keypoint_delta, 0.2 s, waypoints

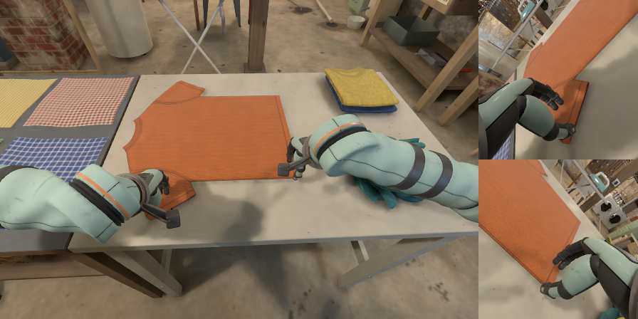R 132 408 308, 0 100 0, -5 0 100, 36, tips 13 15 105, 18 64 105, 3 64 105. L -153 410 220, 0 100 0, 5 0 -100, 35, tips 13 -16 104, 18 -64 105, 4 -64 105. Base. Head -3 35. Camera 440, 1 78 63, 100 -1 0

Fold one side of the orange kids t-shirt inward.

R502509500499500496499500505t500499500i500500500m500500500 L500509499500500496499500505t500500500i500500500m500500500 B500500500
